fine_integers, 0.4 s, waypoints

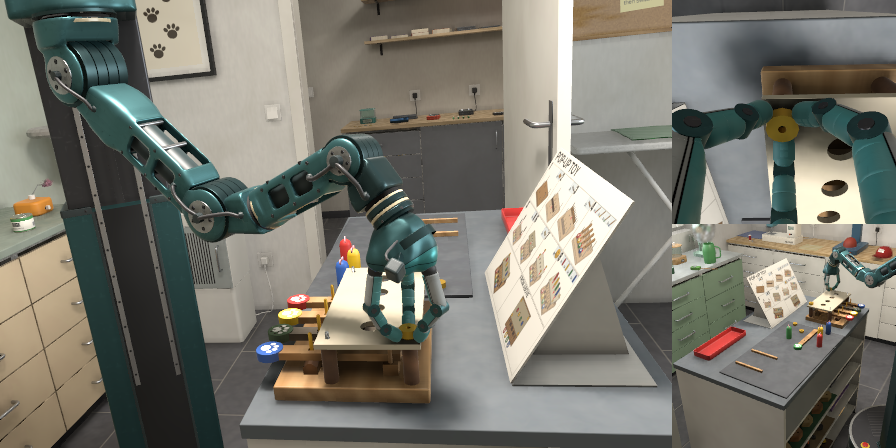R 530 357 111, 0 -1 -100, -88 -48 0, 21, tips 0 -19 151, 14 8 152, -18 10 152. Base. Camera 1151 67 466, -91 30 -28, 34 94 -10
53030,35738,11076,27016,-15960,104,2104,0,-1918,15144,1421,820,15151,-1807,1043,15182,0,0,0

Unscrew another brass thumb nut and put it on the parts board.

52846,35732,11103,19596,-24536,-14,2655,0,-2203,15153,1671,949,15159,-1939,1140,15233,-5,0,3
